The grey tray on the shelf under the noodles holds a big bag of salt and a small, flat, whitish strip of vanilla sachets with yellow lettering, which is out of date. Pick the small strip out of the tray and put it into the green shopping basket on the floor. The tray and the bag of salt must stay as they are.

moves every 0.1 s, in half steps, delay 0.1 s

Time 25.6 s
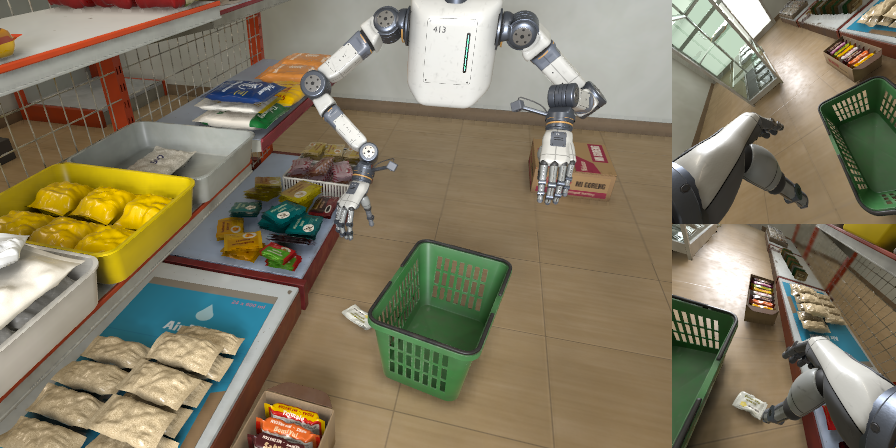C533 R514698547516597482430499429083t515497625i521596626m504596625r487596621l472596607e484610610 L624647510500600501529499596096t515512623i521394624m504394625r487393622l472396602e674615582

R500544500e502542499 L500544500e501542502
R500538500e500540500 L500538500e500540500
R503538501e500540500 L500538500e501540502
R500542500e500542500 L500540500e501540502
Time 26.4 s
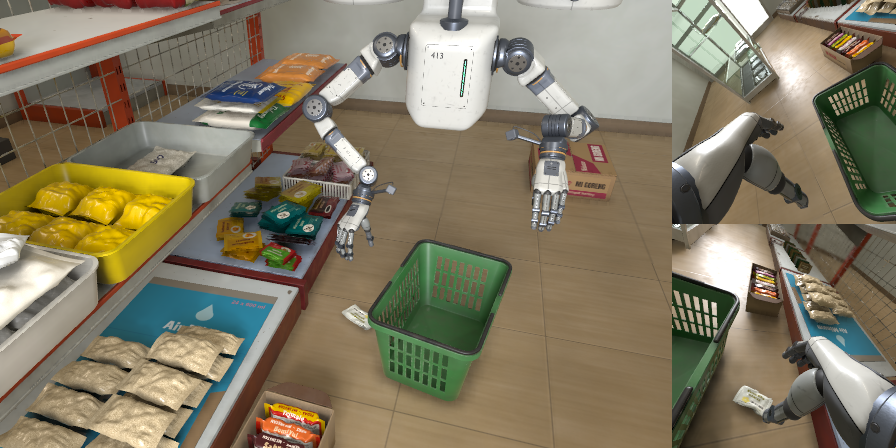C533 R514717547517597482430499429083t515497625i521596626m504596625r487596621l472596607e484628610 L624665510500600501529499596096t515512623i521394624m504394625r487393622l472396602e674633583

R500538500e500538500 L498536501e502538499
R500536500e498538501 L500536500e502538499
R500542500e500542500 L500542500e501542502
R500540500e500540500 L500540500e501542502
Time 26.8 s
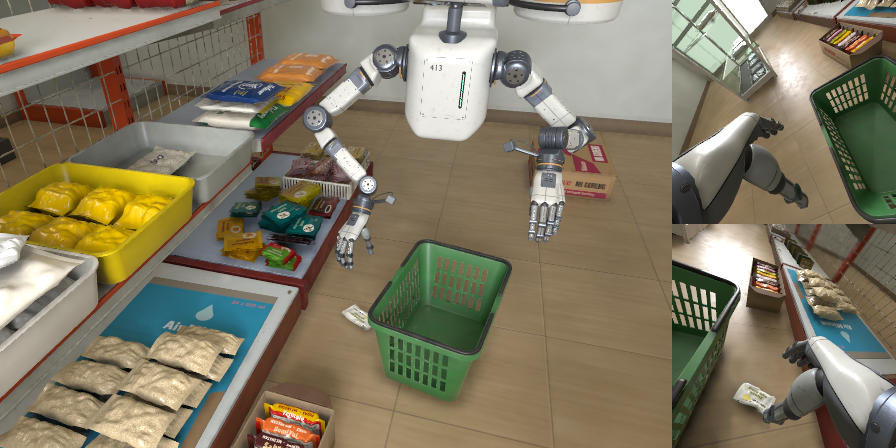C533 R514725547517597482430499429083t515497625i521596626m504596625r487596621l472596607e484636610 L624673510500600501529500596096t515512623i521394624m504394625r487393622l472396602e674641583

R500540500e500540500 L500540500e501540502
R500540500e500540500 L500540500e501540502
R500540500e500540500 L500540500e501540502
R500538500e500538500 L500538500e500538500
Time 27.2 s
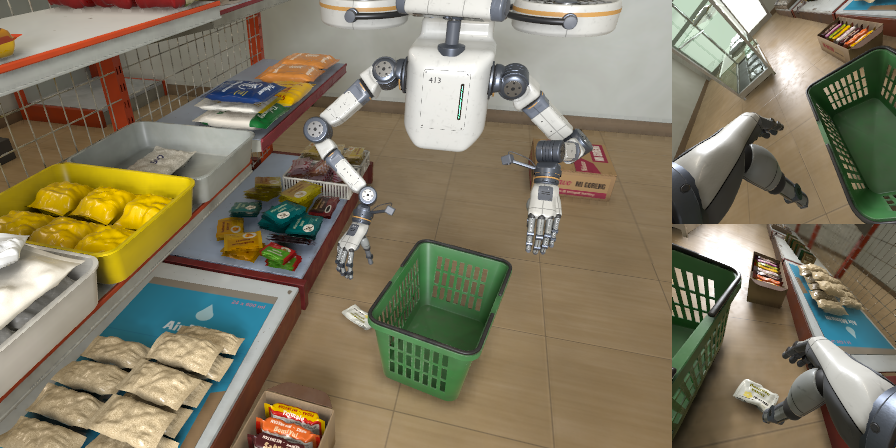C533 R514734547517597482430499429083t515497625i521596626m504596625r487596621l472596607e484645610 L624682510500600501529499596096t515512623i521394624m504394625r487393622l472396602e674650583

R500538500e500538500 L500536500e500538500
R500540500e500540500 L500540500e501540502
R500540500e500540500 L500540500e501540502
R500536500e498538501 L500538500e502538499
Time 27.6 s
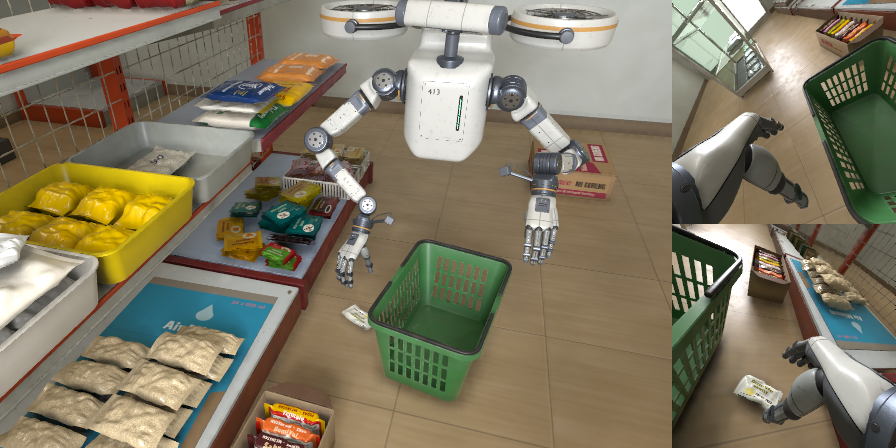C533 R514742547517597482430499429083t515497625i521596626m504596625r487596621l472596607e484654610 L624691510500600501529500596096t515512623i521394624m504394625r487393622l472396602e674658583

R500538500e500540500 L500540500e500540500
R500538500e500540500 L500538500e500540500
R500534500e497536499 L500532500e502538499
R500524500e494530501 L500522500e503532497
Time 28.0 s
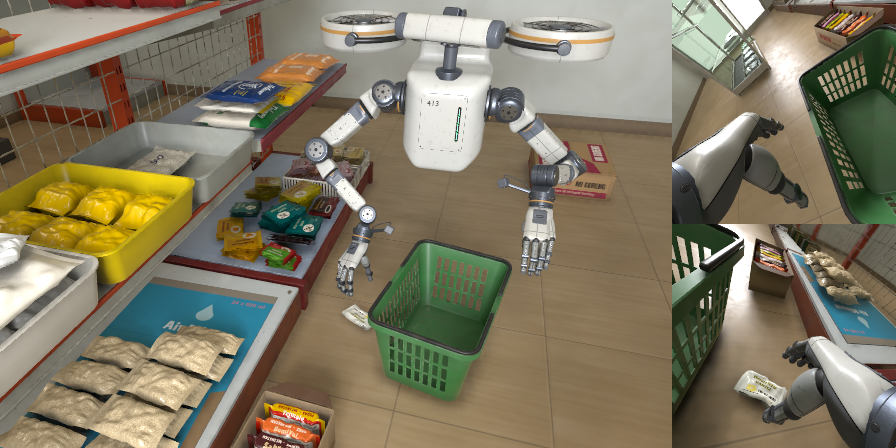C533 R514751547517597482430499429083t515497625i521596626m504596625r487596621l472596607e484662610 L624699510500600501529499596096t515512623i521394624m504394625r487393622l472396602e674667583

R500514500e496520502 L500514500e503522497
Re498506501
hold
hold
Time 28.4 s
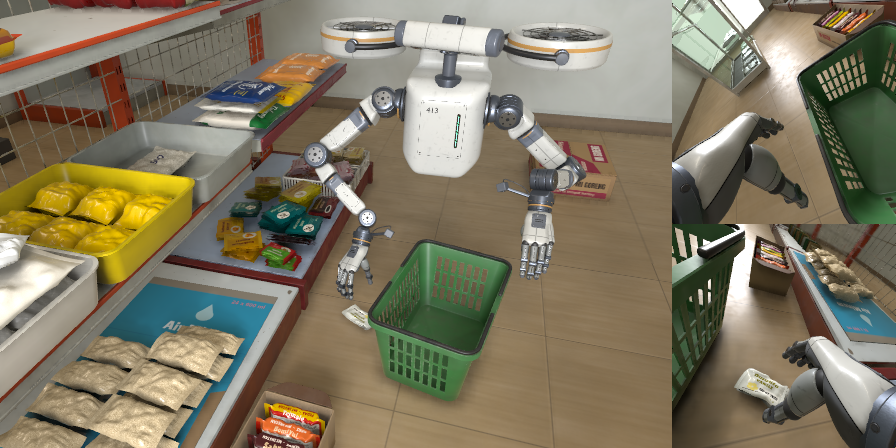C533 R514753547517597482430499429083t515497625i521596626m504596625r487596621l472596607e483667610 L624701510500600501529499596096t515512623i521394624m504394625r487393622l472396602e675672582

hold
hold
R497526493
R493552485501498502500
R496562486503498501500
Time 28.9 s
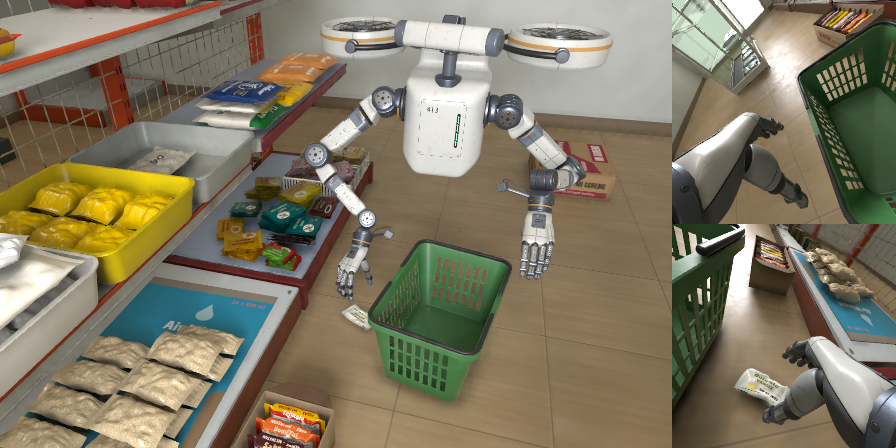C533 R513755546516597482430499429083t515497625i521596626m504596625r487596621l472596607e484668610 L624701510500600501529499596096t515512623i521394624m504394625r487393622l472396602e675671582

R495560489
R497554493500498500500
R498550495e527522483
R498544496
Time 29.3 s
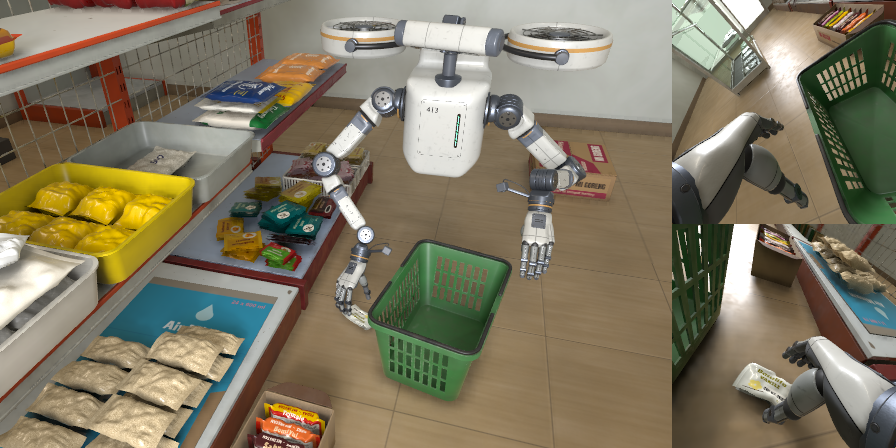C533 R512768544516597484431500427083t515497625i521596626m504596625r487596621l472596607e491674607 L624701510500600501529499596096t515512623i521394624m504394625r487393622l472396602e675671582

R498538496
R500532500
R500524500
R500514500
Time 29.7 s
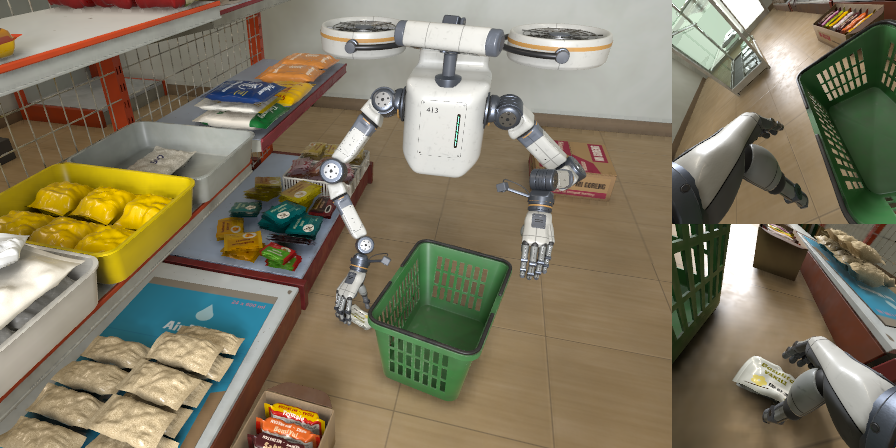C533 R512776543517597484432499427083t515497625i521596626m504596625r487596621l472596607e496678604 L624701510500600501529499596096t515512623i521394624m504394625r487393622l472396602e675672582

hold
hold
R501500502503500501500
hold
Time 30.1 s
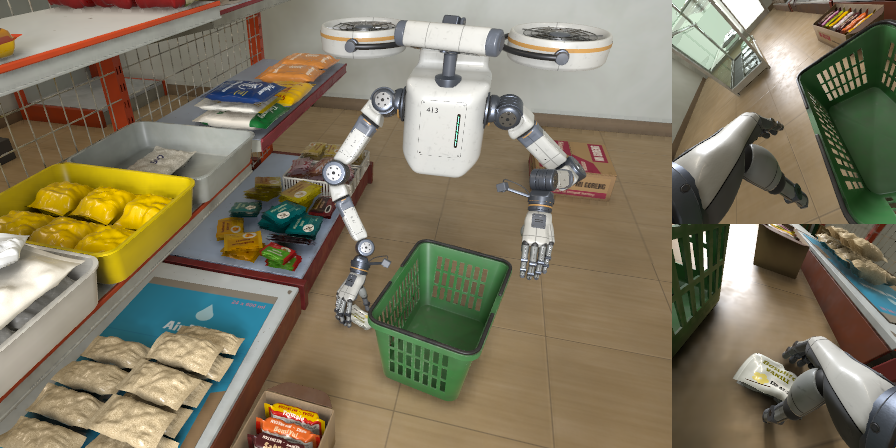C533 R512778543516597484431499427083t515497625i521596626m504596625r487596621l472596607e498679604 L624701510500600501529499596096t515512623i521394624m504394625r487393622l472396602e675672582

R500500500500500500500t500510500i500490500m500488500r500487500l500489502
R499502498
Rt500509500i500490500m500488500r500488500l500489501
Rt500508500i500491500m500488500r500488500l500487500
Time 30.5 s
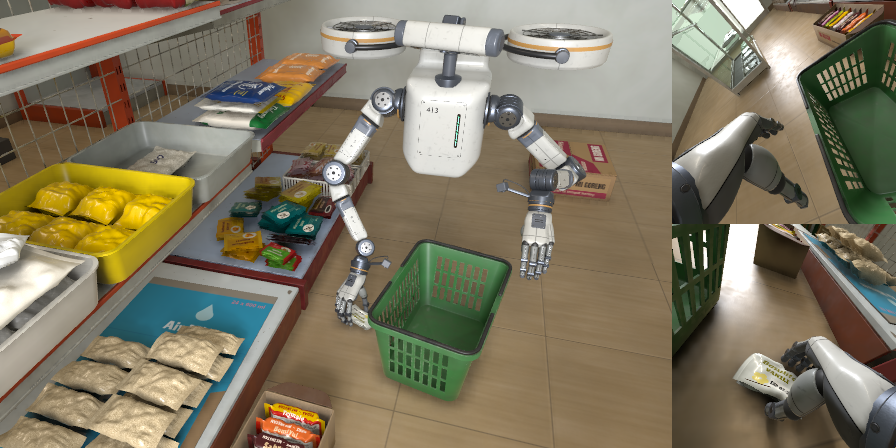C533 R512778543516597484431499427065t515506625i521587626m504587625r487585621l472585609e498679604 L624701510500600501529499596096t515512623i521394624m504394625r487393622l472396602e675672582

Rt500509500i500490500m500488500r500488500l500487500
Rt500508500i500490500m500488500r500488500l500488500
Rt500509500i500487500m500487500r500495500l500494500
Rt500510500i500493500m500495500r500495500l500497500
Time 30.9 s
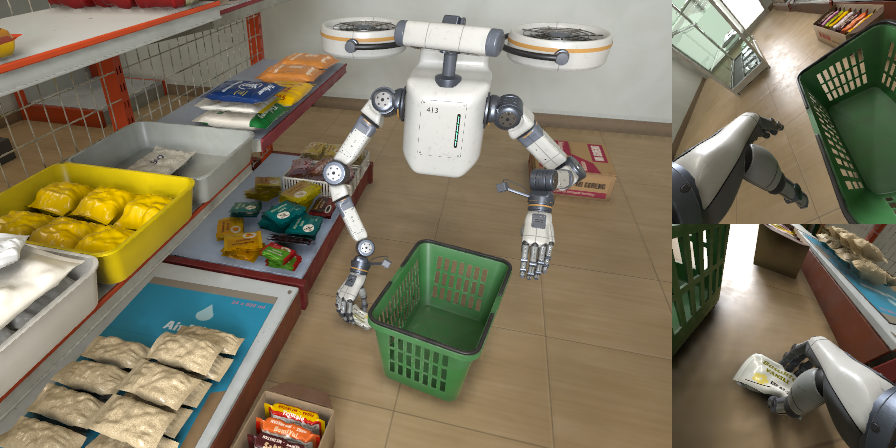C533 R512778543516597484432499427044t515515625i521575626m504574626r487571622l472570609e498679604 L624701510500600501529499596096t515512623i521394624m504394625r487393622l472396602e675672582

Rt500511499i500492499m500494499r500496500
Rt500504499i500495499r500492500l500494500
Rt501507498i500492498m500494499r500492500l500493500
Rt501511497i500491498m500494499
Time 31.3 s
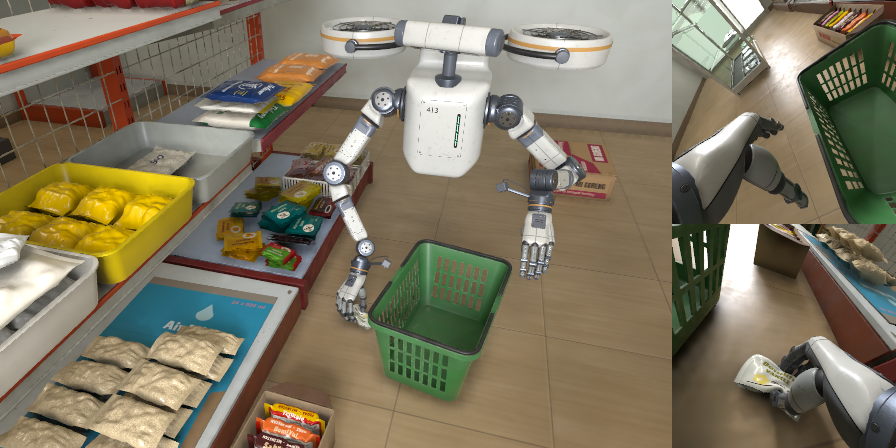C533 R512778543516597484432499427030t515522625i521567625m504568625r487566622l472566609e498679604 L624701510500600501529499596096t515512623i521394624m504394625r487393622l472396602e675672582

hold
R501504502r500496500l501499500
Rt500507499i500496500m500498500l501498500
R501504502i500496499m500498499r500496500
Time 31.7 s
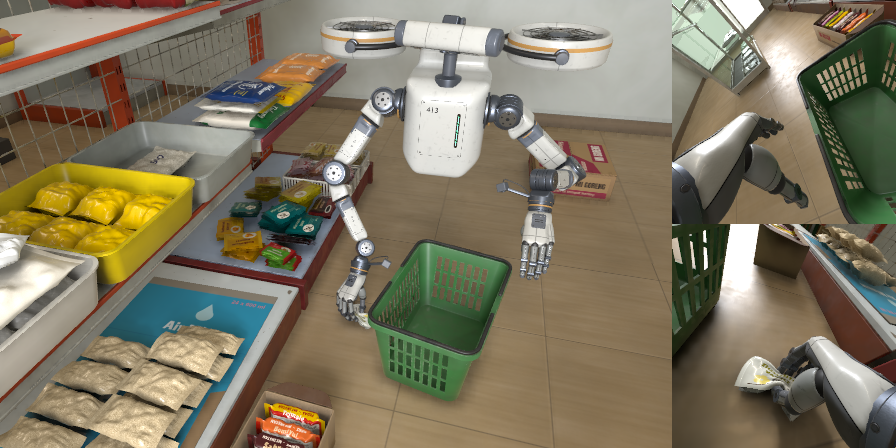C533 R512778543516597484432499427017t516529623i521561624m504563625r487561622l472562609e498679604 L624701510500600501529499596096t515512623i521394624m504394625r487393622l472396602e675672582

Ri500495499m500497499l500498500
Rt500503500m500497500r500495499l500497500
Rt500501500i500498500
Rt499500500l500498500
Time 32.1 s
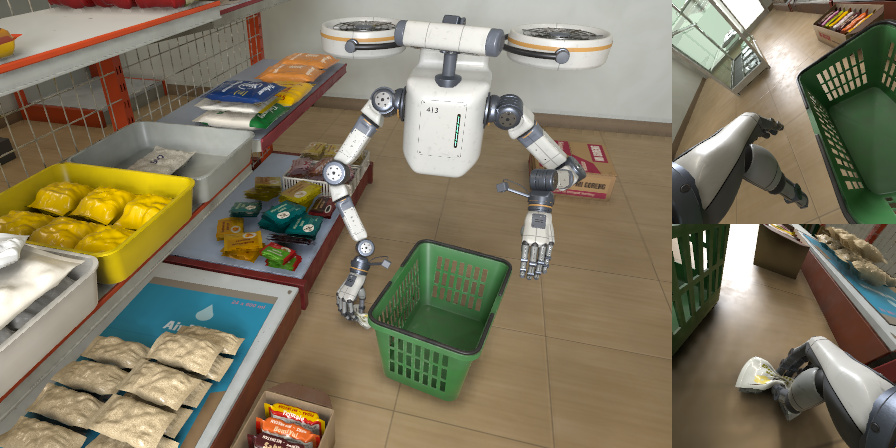C533 R512778543516597484432499427014t516531623i521558624m504561624r487559622l473559609e498679604 L624701510500600501529499596096t515512623i521394624m504394625r487393622l472396602e675672582

Rr501496500l500498500
Rt500499500i500499500
hold
hold
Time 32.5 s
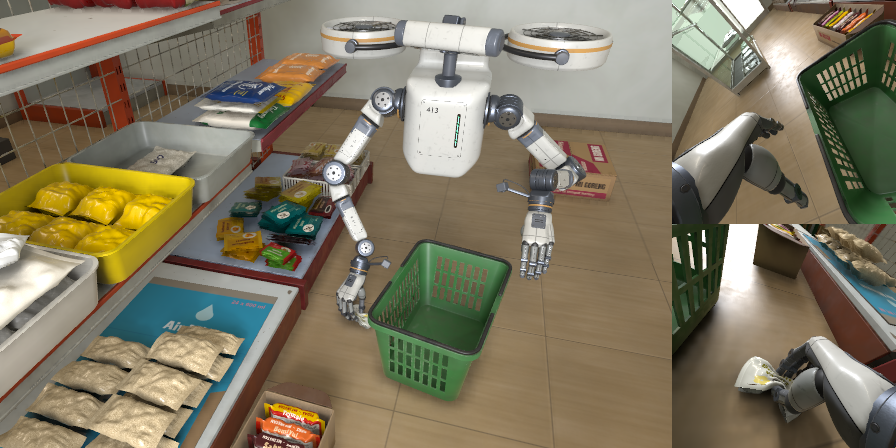C533 R512778543515598484432499427016t516529624i521559625m504560625r488557622l472557609e498679604 L624701510500600501529499596096t515512623i521394624m504394625r487393622l472396602e675672582

Rt499500500
hold
hold
hold
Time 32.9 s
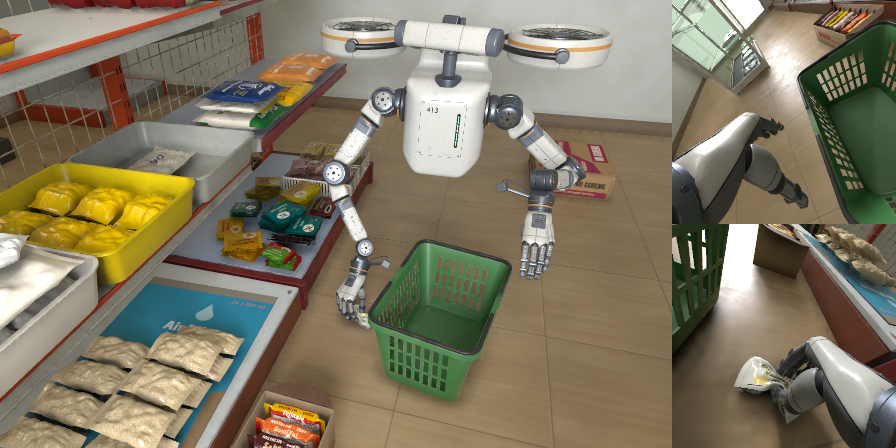C533 R512778543515598484432499427016t516528624i521559625m504560625r488557622l472556609e498679604 L624701510500600501529499596096t515512623i521394624m504394625r487393622l472396602e675672582

Rt499500500
hold
R503494503
R505474502501502497500
R500448500502502499500
R499430498
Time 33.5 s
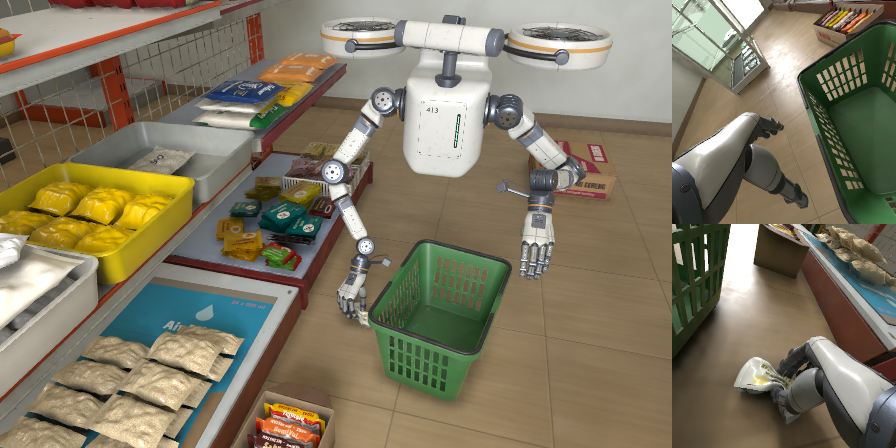C533 R512776544516597484431500427017t515527624i521559625m504560625r488555622l472556609e496678605 L624701510500600501529499596096t515512623i521394624m504394625r487393622l472396602e675672582

R497424499e454456506
R499422498
R500426500
R500436500
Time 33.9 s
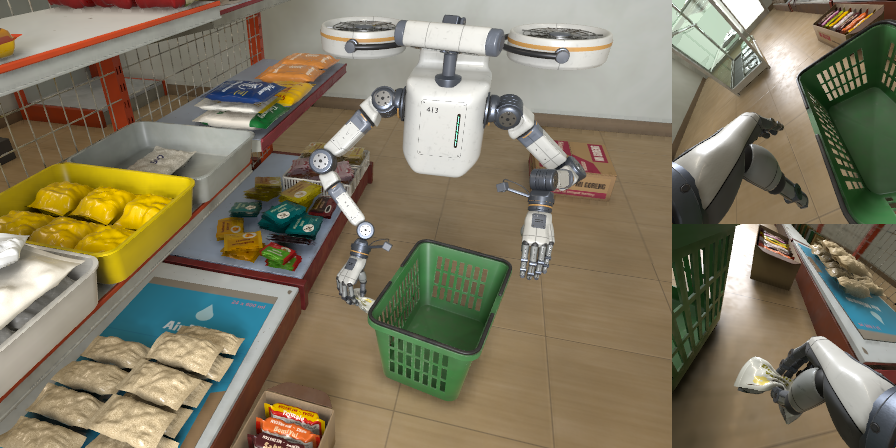C533 R512760543516598485431500428017t515527624i521559625m504560625r488555622l472556609e486669606 L624701510500600501529499596096t515512623i521394624m504394625r487393622l472396602e675671582

R500456500
R499480498
hold
hold
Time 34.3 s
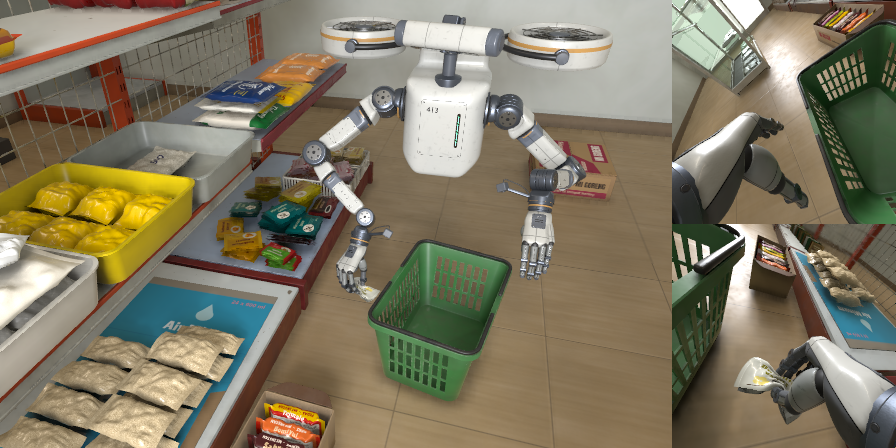C533 R512750543516598485431500428017t515527624i521559625m504560625r488555622l472556609e482665608 L624701510500600501529499596096t515512623i521394624m504394625r487393622l472396602e675671582

hold
hold
R503502501
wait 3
R497468493502498499500
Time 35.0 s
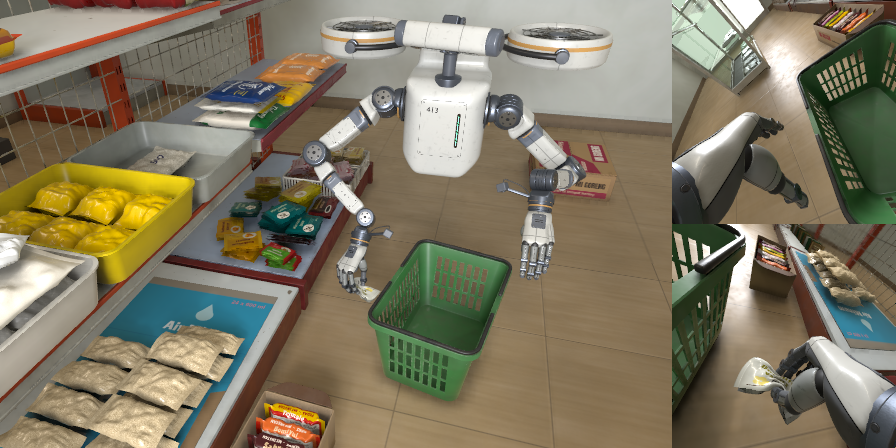C533 R512750543516598485431501428017t515527624i521559625m504560625r488555622l472556609e483665608 L624701510500600501529499596096t515512623i521394624m504394625r487393622l472396602e675671582

R494436487505494496500e474458496
R495414480508494494500t500501500
R501404478509494491500
R506398475511494491500
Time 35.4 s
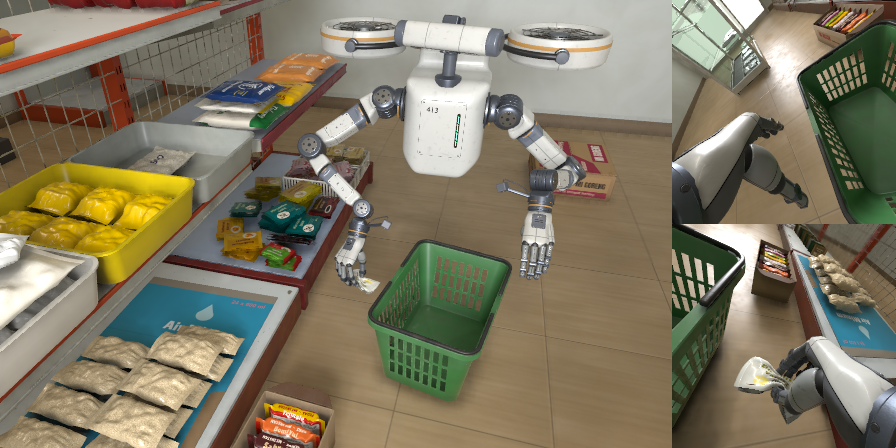C533 R512739541519597489433505426017t515527624i521559625m504560625r488555622l472556609e478658608 L624701510500600501529499596096t515512623i521394624m504394625r487393622l472396602e675672582

R512398473512494492500
R522404470512494492500
R532406468511496491500e498462461
R547416468511496491500
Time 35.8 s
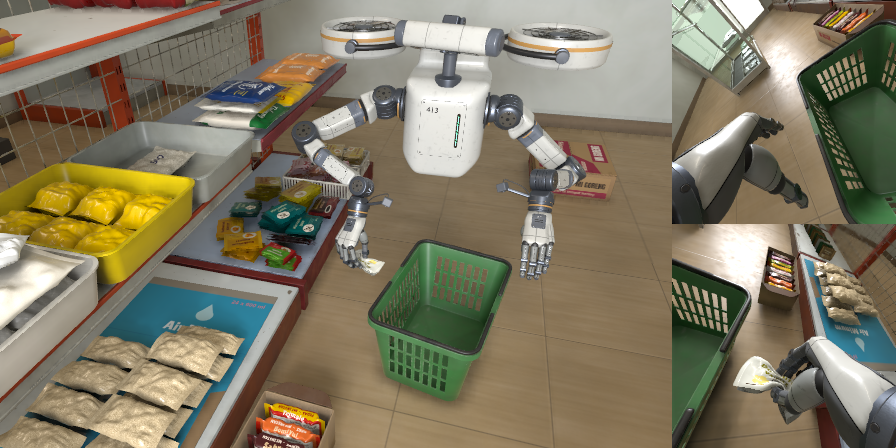C533 R515717535526597497436515424017t515527624i521559625m504560625r488555622l472556609e475648605 L624701510500600501529499596096t515512623i521394624m504394625r487393622l472396602e675672582

R559426466512494492500
R574440464510496493500
R585456465508496494500
R595476468506498495500
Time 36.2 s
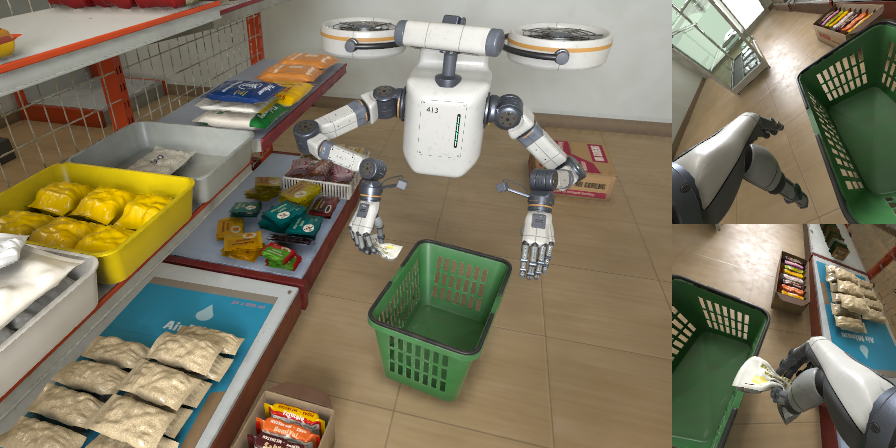C533 R527700528532595506440525424017t515527624i521559625m504560625r488555622l472556609e478644592 L624701510500600501529499596096t515512623i521394624m504394625r487393622l472396602e675672582

R596492469505498496500e558508425
R599504470503498497500e565512431
R599512472503498497500e572516436
R595528476503498497500e573520447
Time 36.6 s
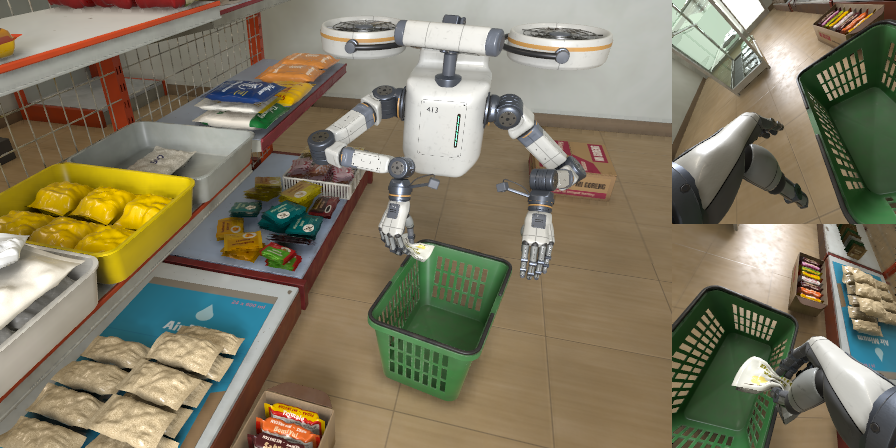C533 R549697521535593510442530424017t515527624i521559625m504560625r488555622l472556609e491646575 L624701510500600501529499596096t515512623i521394624m504394625r487393622l472396602e675671582

R591540478503500497500e575524457
R578560482501500497500e568532471
R563578489501500497500
R538590496
